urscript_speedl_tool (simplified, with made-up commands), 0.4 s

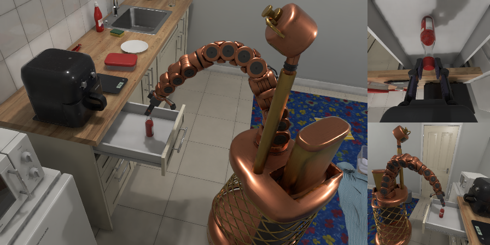R -149 970 1172, -45 88 12, -26 0 -97, 27. Camera 1150, 3 67 75, 100 -4 0

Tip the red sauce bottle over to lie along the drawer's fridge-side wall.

speedl(in_tool([0.000, 0.000, 0.000, 0.00, 0.00, 0.00]), a=5)
rq_move(207)
